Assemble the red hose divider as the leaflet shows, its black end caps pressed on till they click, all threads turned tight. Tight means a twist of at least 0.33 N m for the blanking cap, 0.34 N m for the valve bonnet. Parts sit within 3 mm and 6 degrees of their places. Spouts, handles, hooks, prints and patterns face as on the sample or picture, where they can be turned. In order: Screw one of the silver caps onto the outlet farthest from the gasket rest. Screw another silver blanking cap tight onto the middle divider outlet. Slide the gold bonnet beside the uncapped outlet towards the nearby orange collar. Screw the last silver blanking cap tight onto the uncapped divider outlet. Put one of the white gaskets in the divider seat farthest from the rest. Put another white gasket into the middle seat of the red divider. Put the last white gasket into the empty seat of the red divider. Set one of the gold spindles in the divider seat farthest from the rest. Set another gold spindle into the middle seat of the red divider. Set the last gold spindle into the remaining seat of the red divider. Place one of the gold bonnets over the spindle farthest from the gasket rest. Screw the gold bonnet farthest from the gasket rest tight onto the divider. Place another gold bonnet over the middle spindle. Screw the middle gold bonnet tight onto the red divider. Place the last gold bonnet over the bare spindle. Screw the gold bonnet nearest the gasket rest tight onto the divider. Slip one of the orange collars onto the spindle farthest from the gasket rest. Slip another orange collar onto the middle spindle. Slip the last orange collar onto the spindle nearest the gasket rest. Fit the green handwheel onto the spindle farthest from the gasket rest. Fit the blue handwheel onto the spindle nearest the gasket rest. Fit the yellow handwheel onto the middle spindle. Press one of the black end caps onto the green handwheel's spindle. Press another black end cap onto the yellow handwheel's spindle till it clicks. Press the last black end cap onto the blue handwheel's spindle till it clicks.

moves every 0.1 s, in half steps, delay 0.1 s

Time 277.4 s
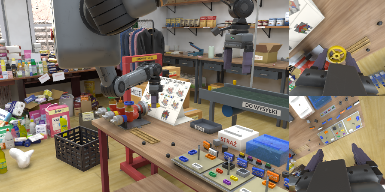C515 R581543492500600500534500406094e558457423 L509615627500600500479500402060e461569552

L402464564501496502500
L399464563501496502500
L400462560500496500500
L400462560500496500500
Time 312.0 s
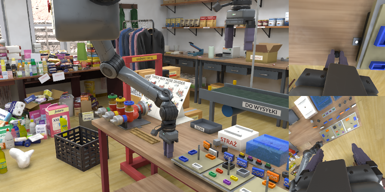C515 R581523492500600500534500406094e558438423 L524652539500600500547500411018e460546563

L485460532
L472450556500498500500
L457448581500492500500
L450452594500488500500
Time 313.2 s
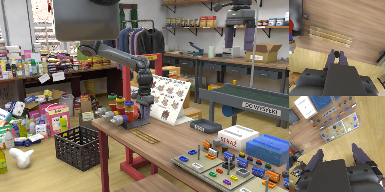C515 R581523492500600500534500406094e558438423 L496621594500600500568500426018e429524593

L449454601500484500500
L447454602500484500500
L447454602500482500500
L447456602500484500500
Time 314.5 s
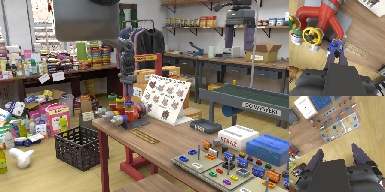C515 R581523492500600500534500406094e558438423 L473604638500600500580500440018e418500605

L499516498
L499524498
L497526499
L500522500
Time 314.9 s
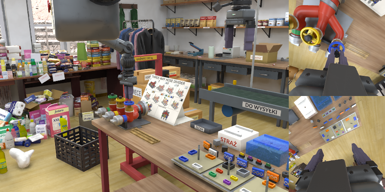C515 R581523492500600500534500406094e558438423 L473607638500600500580500440018e419502604

L500514500
L500506500
hold
hold
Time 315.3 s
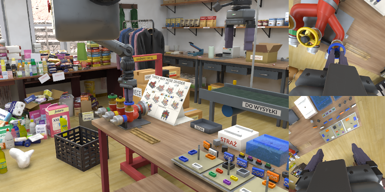C515 R581523492500600500534500406094e558438423 L473610638500600500580500440018e419505603

L500510500
L500518500
L500522500
L499528498
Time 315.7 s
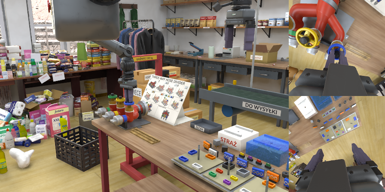C515 R581523492500600500534500406094e558438423 L473611638500600500580500440018e420505603

L499530498
hold
hold
L498516496
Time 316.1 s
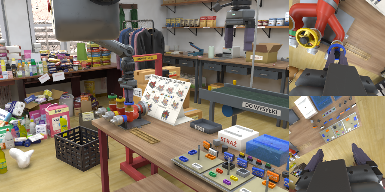C515 R581523492500600500534500406094e558438423 L473611638500600499580500440018e421506603

L499502498502498499511
L499500498
L499500498500500500500
hold
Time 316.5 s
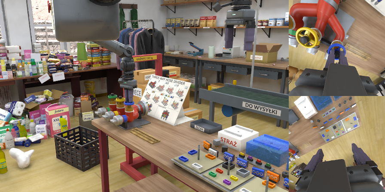C515 R581523492500600500534500406094e558438423 L473611638500600500581500441018e420506603

hold
hold
L500498500
L500488500
L502476499500500500540
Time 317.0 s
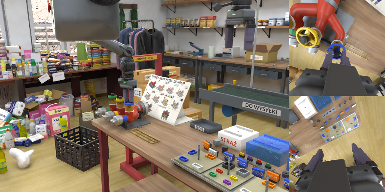C515 R581523492500600500534500406094e558438423 L473611638500600500581500441029e420505603

L507458492500500500540
L514444482500500500540
L528452462500500500540
L543466443500500500540
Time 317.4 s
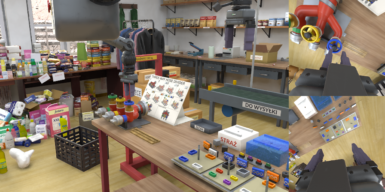C515 R581523492500600500534500406094e558438423 L475601635500600500581500441037e418499605

L547476437500500500540
L542480444500500500535
L529488459
L519492475
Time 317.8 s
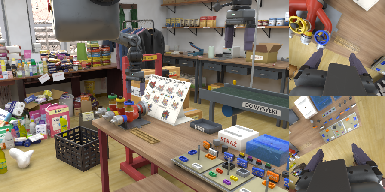C515 R581523492500600500534500406094e558438423 L485595622500600501581500441093e419500605

L508496489
hold
hold
hold
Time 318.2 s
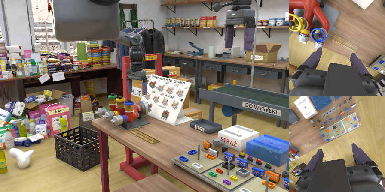C515 R581523492500600500534500406094e558438423 L487595620500600501581500441094e420501605

hold
hold
hold
hold
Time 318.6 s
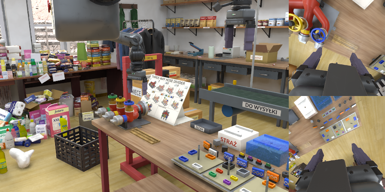C515 R581523492500600500534500406094e558438423 L487595620500600500581500441094e420501604

hold
hold
hold
hold
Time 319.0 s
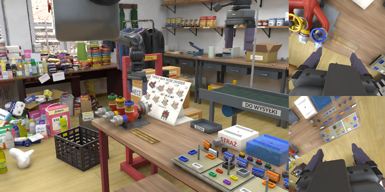C515 R581523492500600500534500406094e558438423 L487595620500600500581500441094e420501604

done
